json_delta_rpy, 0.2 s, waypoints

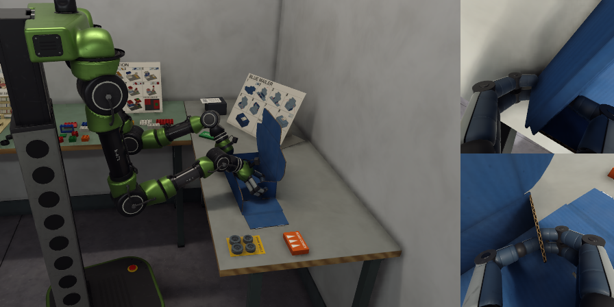R 634 -252 829, 57 -53 -62, -69 -72 -2, 0, tips 0 -3 125, 12 10 129, -12 12 130. L 567 -15 813, 12 8 -99, 36 -93 -3, 19, tips 0 29 128, 12 -7 130, -12 -7 129. Base. Camera -28 -1275 1613, 39 80 -46, 91 -42 4

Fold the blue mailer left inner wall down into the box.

{"right": {"position": {"x": -3.9, "y": 0.6, "z": -15.9}, "rotation": {"roll": 0.2, "pitch": 0.5, "yaw": -0.1}, "thumb": {"thumb_x": 0.0, "thumb_y": 11.0, "thumb_z": -7.1}, "index": {"index_x": 0.0, "index_y": -10.9, "index_z": -5.9}, "middle": {"middle_x": 0.0, "middle_y": -13.3, "middle_z": -6.8}}, "left": {"position": {"x": 2.4, "y": -0.3, "z": 3.3}, "rotation": {"roll": -0.1, "pitch": -0.1, "yaw": 0.2}, "grip": 0.03, "thumb": {"thumb_x": 0.0, "thumb_y": -14.0, "thumb_z": -6.3}, "index": {"index_x": 0.0, "index_y": 9.6, "index_z": -6.0}, "middle": {"middle_x": 0.0, "middle_y": 9.4, "middle_z": -5.1}}, "base": {"forward": 0.0, "left": -0.1, "turn_left": 0.0}}
